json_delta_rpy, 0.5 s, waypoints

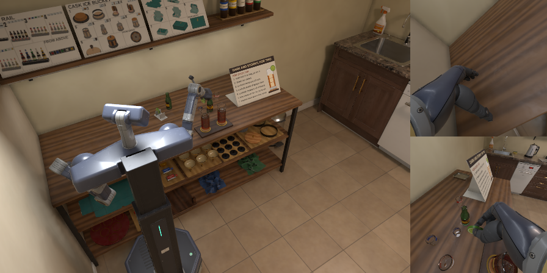R 507 -629 206, 50 -1 -87, -2 -100 0, 0, tips 15 38 124, 16 53 126, 6 45 63, -10 43 56, -22 41 51. L 379 311 63, 0 -4 -100, -100 4 -1, 96, tips 15 12 123, 21 -106 124, 4 -106 125, -13 -107 122, -28 -104 102. Base. Camera -966 129 1328, 66 -34 -67, -48 -88 -3

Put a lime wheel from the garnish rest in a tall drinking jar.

{"right": {"position": {"x": -70.3, "y": -81.3, "z": 39.9}, "rotation": {"roll": -0.3, "pitch": 0.2, "yaw": -14.0}, "thumb": {"thumb_x": 2.0, "thumb_y": 11.9, "thumb_z": -4.0}, "index": {"index_x": 2.0, "index_y": -11.8, "index_z": -4.3}, "middle": {"middle_x": 0.0, "middle_y": -0.8, "middle_z": 0.7}, "ring": {"ring_x": -0.1, "ring_y": 0.3, "ring_z": -0.1}, "little": {"little_x": 0.4, "little_y": 0.0, "little_z": -0.1}}, "left": {"position": {"x": -0.1, "y": -0.2, "z": 0.1}}, "base": {"forward": 0.0, "left": 0.2, "turn_left": 0.0}}
